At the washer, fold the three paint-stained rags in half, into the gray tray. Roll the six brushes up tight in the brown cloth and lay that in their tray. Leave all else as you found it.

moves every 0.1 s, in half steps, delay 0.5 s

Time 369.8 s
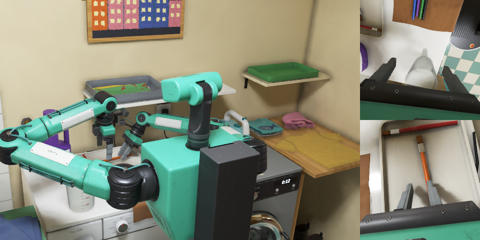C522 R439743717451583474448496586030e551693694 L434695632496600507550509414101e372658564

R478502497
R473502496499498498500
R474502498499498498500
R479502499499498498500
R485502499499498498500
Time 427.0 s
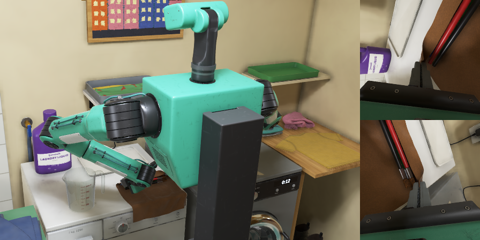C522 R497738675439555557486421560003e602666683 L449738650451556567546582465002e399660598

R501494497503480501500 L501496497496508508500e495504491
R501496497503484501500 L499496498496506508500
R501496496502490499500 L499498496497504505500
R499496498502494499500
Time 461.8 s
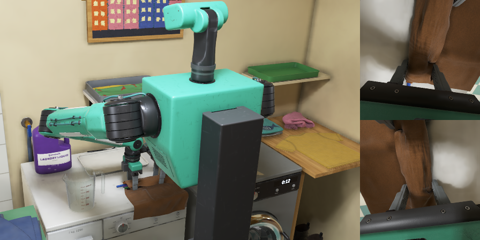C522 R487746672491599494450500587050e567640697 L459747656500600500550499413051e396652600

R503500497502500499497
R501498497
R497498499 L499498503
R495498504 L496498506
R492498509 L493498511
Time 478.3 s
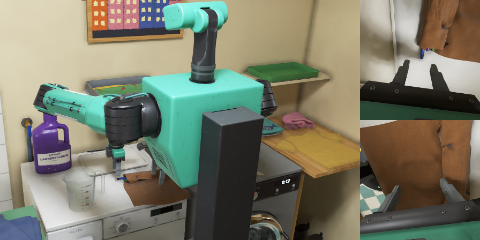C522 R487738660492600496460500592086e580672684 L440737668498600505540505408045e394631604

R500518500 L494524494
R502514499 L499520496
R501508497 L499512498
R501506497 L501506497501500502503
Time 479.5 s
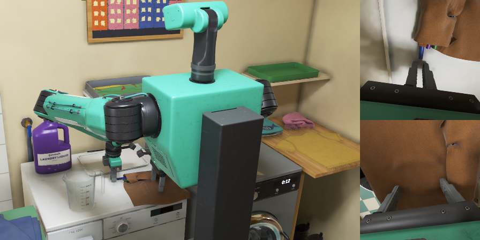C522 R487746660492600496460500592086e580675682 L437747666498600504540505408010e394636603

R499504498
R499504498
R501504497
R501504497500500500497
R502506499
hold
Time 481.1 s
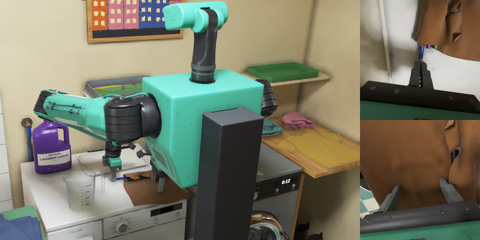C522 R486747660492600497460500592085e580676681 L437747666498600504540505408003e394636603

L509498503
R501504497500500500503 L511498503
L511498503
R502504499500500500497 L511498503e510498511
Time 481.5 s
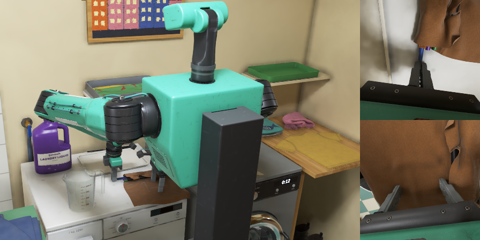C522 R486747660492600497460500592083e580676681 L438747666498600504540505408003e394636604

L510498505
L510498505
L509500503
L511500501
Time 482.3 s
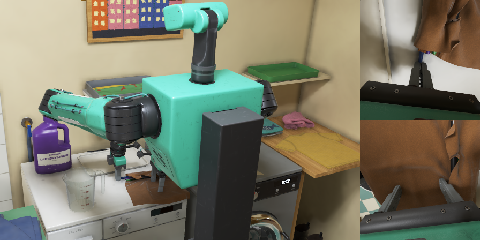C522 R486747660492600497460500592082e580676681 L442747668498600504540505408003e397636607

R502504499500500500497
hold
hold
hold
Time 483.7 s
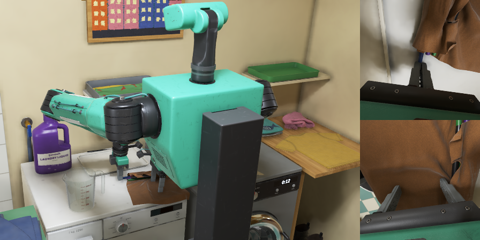C522 R486747660492600497460500592085e580676681 L444747669498600504540505408003e398637608

hold
R501504497500500500503
hold
R501504497499500498497
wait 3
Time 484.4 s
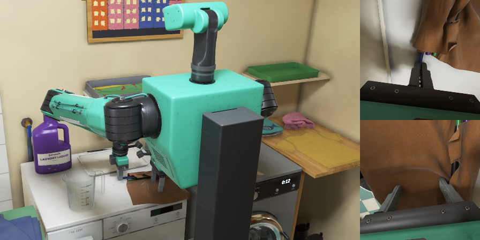C522 R486747661492600497460500592082e580676681 L444747669498600504540505408003e398637608

hold
hold
R503500497498500501503 L497498497
R503496497 L494496496500500500505
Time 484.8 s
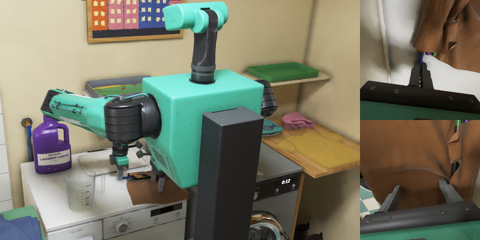C522 R486747661493600497460500592082e580676681 L444747669498600504540505408003e398637608

R502488499500500500497 L489490493
R500478500 L486484490502500499512
R497468503 L484478488
R493464511 L481474487500500500513
R489466525 L484472488
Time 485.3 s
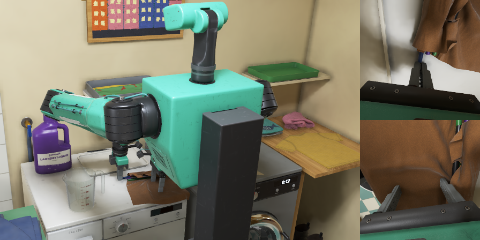C522 R487747660492600497460500592085e580676681 L443747669498600504540505408003e398637608

R484470537500502500500 L488474489500500500514
R480480548499504498500 L491478492
R477488558 L491480492500500500509
R479494557501504497500 L493484492
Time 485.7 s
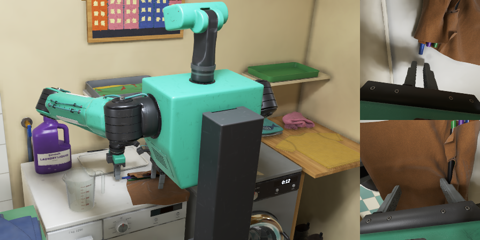C522 R486742661492600497460500592082e580675682 L440743667498600505540505408025e395635605

R482496550 L496488493500500500504
R486496536502504499500 L498492494e501492502
R493496523 L499494496
hold
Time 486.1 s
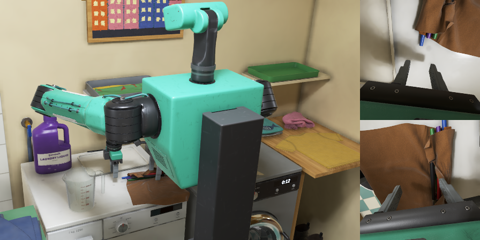C522 R482737670493600496462501592082e578671685 L437738666498600505540505408050e392631602

R501500502
hold
L499498498
R501498497
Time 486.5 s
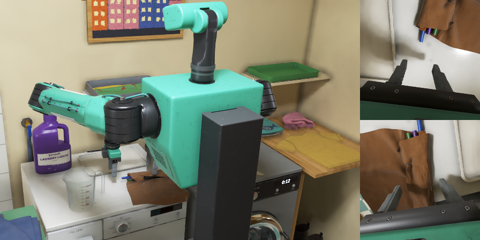C522 R479737680494600497464501593082e574669686 L436736665498600505540505408055e390629601

hold
hold
hold
R501502497
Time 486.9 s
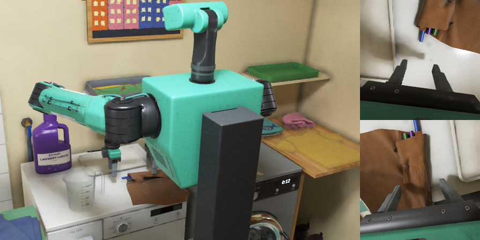C522 R479737681494600497464500593082e574669686 L436736665498600505540505408055e390629601

R503506495
R504514492
R505520490
R505524490
R504524492
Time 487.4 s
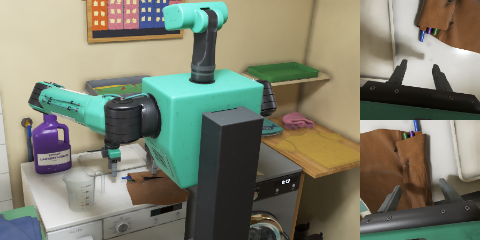C522 R479737681494600497464500593082e574669686 L436736665498600505540505408055e390628601

R503524495
R503520497
R501514497
R499508498e494498502
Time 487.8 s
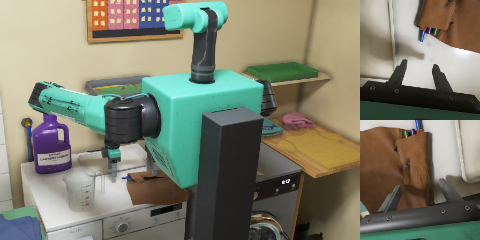C522 R479740680494600497464500593082e574670685 L436736665498600505540505408055e390628601

hold
hold
hold
R501498502500500500497
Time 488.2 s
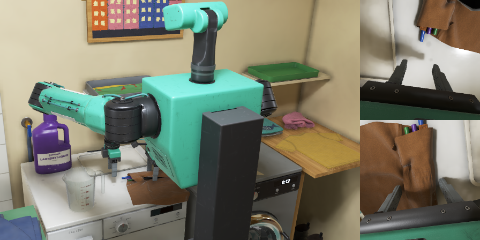C522 R480745679494600497464500593082e574673684 L436736665498600505540505408055e390629601

R497498505500500500496
hold
R500498500500500500497
hold
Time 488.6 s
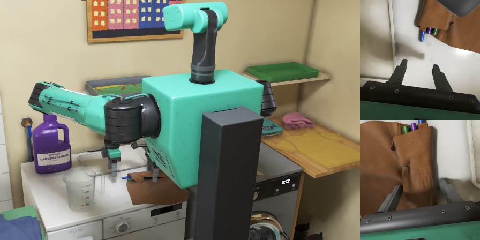C522 R480746679494600497464500593082e574672684 L436736665498600505540505408055e390629601

R501498497500500500497
hold
R501498497500500500497
hold
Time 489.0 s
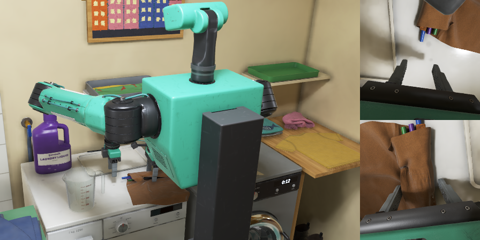C522 R479746680494600497464500593078e573672684 L436736665498600505540505408055e390629601

R502498499500500500497
hold
R499498498500500500497
hold
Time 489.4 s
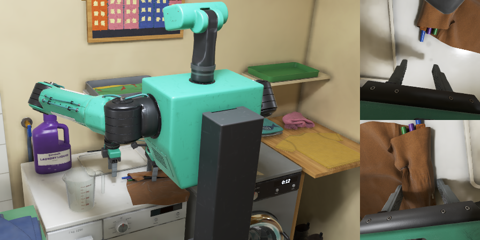C522 R479746680494600497464501593072e573672684 L436736665498600505540505408055e390629601

R501498497500500500497
hold
R502498499500500500497
hold
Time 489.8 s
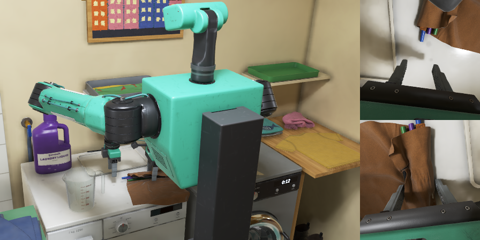C522 R479746680494600497464501593066e574672684 L436736665498600505540505408055e390629601

R499500498500500500497
hold
R501498497501500502497
hold
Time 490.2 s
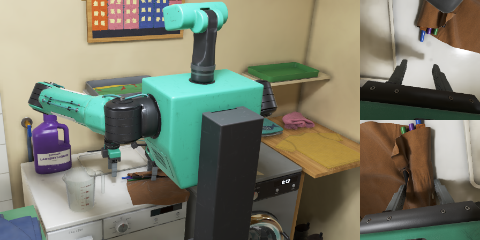C522 R479746680494600497464501593060e573672684 L436736665498600505540505408055e390629601

R501498497500500500497
hold
hold
hold
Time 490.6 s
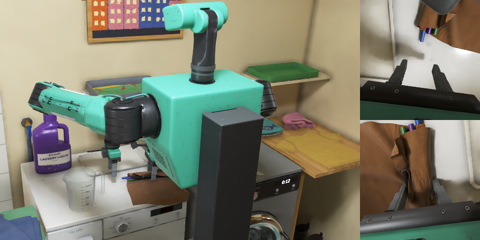C522 R479747680494600497464501593054e573672684 L436736665498600505540505408055e390629601

hold
R502500499500500500496
R502500499500500500509
R503500495
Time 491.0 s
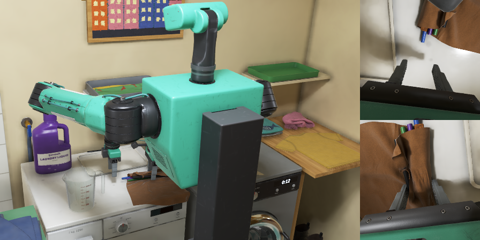C522 R479746680494600497464501593050e574672684 L436736665498600505540505408055e390629601

hold
hold
hold
hold
hold
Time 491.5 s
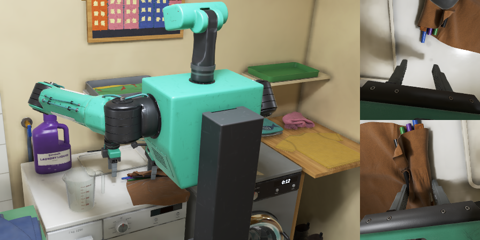C522 R479746680493600498464500593050e574672684 L436736665498600505540505408055e390629601

hold
hold
hold
hold
hold
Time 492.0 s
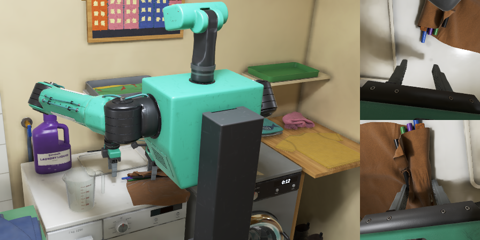C522 R479746680494600497464501593050e574672684 L436736665498600505540505408055e390629601

hold
hold
hold
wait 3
R499498498 L505496496499500503500
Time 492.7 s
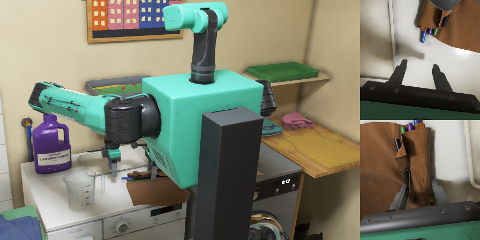C522 R479746680494600497464501593050e574672684 L436736665498600505540505408055e390629601

R497498499 L508496493
R493498498500496500500 L513496489497498503500
R489498497500494500500 L517496486496498506497
R485498499500494500500 L522496484496498506500
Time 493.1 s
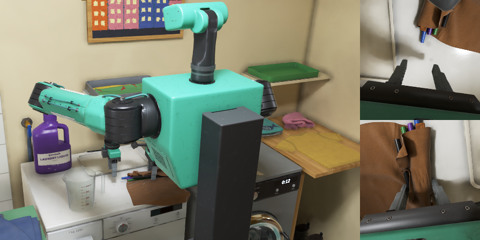C522 R479746680494600497464501593050e574672684 L436736665498600505540505408055e390629601

R483498499502494499500 L524494482494496506500
R483498499503494501500 L526494481494496506500
R482498497501494502500 L527494481494498508500
R482498497500492500500 L527494481494498508500
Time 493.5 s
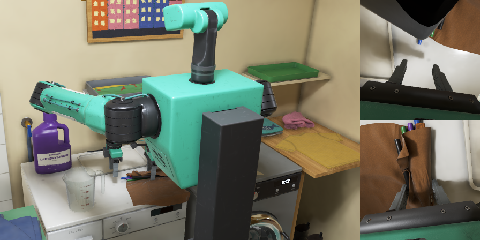C522 R478746680494600497463501593050e573672684 L438736664496600503541504409054e391628602

R483498499500492500500 L527494481494496506497
R484498501500494500500 L525494479494496506500e521496520
R484498501500496500500 L526496477496498506500
R486498502500496500500 L527496472497498503500
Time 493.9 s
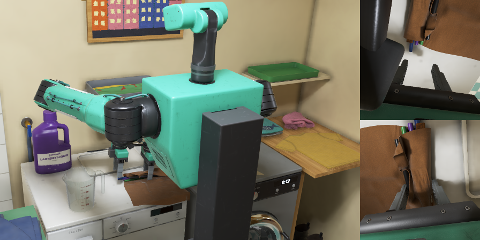C522 R474746680494600497459500591050e569672684 L443735660491600499542502409052e394627605

R487498504501496502500 L527496466498496501497
R487498506501496502500 L526496464499496498500
R488498508 L526498462501498497497
R490498509500498500500 L525500460503498495500e494504494
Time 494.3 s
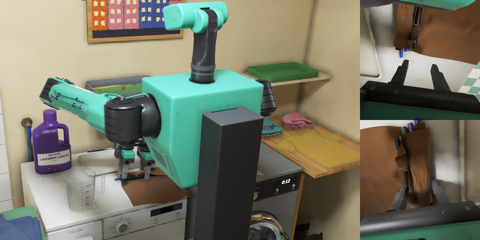C522 R471746680495600496454501589050e565672684 L448734656486599494544501410049e398627609

R490498509 L524500459503496495500e497500497
R490498509 L525498460e497504497
R489498510500498500500 L525498460501498497497e497504497
R490498509 L524498465501498496496e496508495
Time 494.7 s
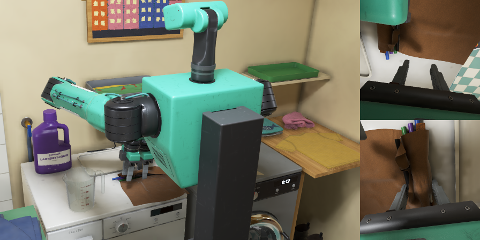C522 R468746682494600496452501587050e562672683 L454733650486599493546500411043e399626610

R492498507 L520500470501498497500e497506497
R496498506 L515500476501498497500
R499498503502498499500 L510498484
R500498500 L506498492
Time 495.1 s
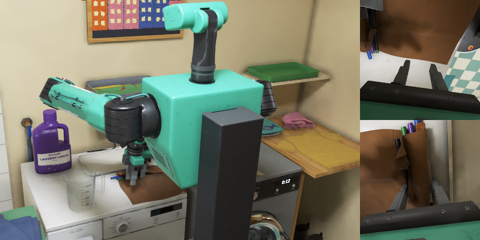C522 R465746684494600496451501587050e560671683 L459733642489599494548500412040e398627609

hold
hold
hold
hold
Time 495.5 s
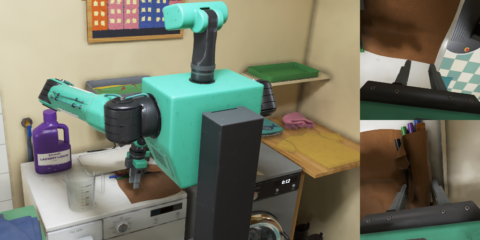C522 R464746686495600496450501587050e558671683 L463734636491599495549500413039e397628608

hold
hold
hold
hold
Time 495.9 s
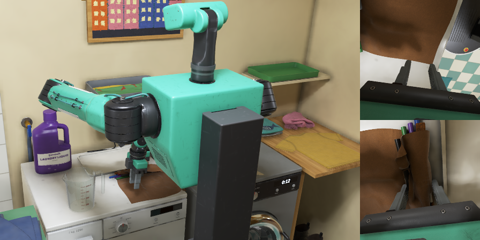C522 R464746686495600496449501586050e557671683 L463734636491599495549500413039e397628608

hold
hold
hold
hold
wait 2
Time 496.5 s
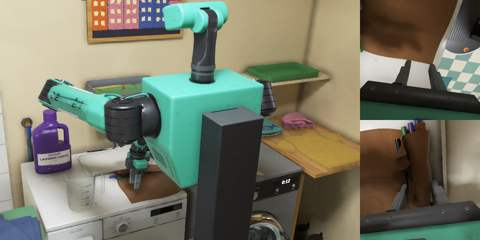C522 R464746686495600496449501586050e557671683 L463734636491599495549500413039e397628608

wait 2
R501498497501500502510
R503498495501500502517
R504498492
R506498492500500500505
R506496492
R506492492
R504482494
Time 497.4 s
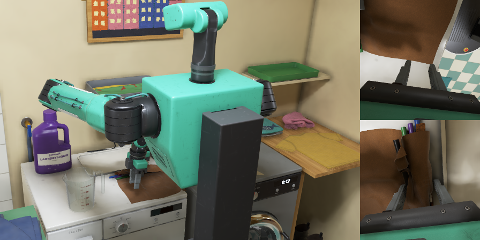C522 R464746686494600496449500586067e557671683 L463734636491599495549500413039e397628608

R503472497
R505464496
R510460493499500498495
R525464488 L501500496
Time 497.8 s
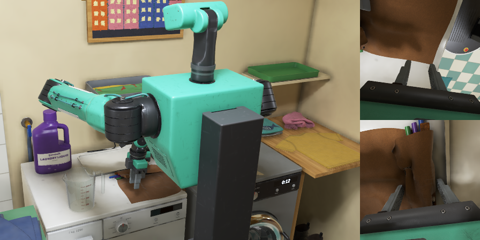C522 R465746684494600496449500586072e559671683 L463734636491599495549500413039e397628608

R544472482499500498486 L501502491501500497500
R563482473502500499500 L503504489
R576488469501502497492e566492508 L502504487503500497497
R585492464501502497500e569492507 L502506487503500497500
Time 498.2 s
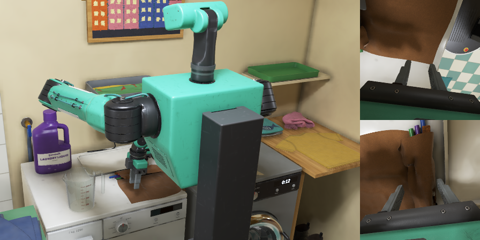C522 R465740684494600496449500586072e560669684 L463734636491599495549500413039e397628608

R585494464501500497493 L501506485503500495500
R581500459501500496500 L502508487
R578504456501500496494 L502508487503500497497
R575512451503500497500 L501512485503500495500
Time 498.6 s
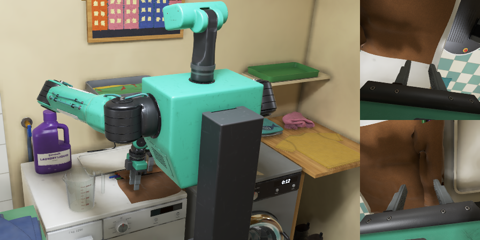C522 R476735679495600497450500586050e568668686 L463734634492600495549500413039e396628607

R571518448503500497496 L501514485503500495500
R565520448 L500516485503500497500
R560520451501500497500 L500514487505500496500
R547514462501500497500 L501510489
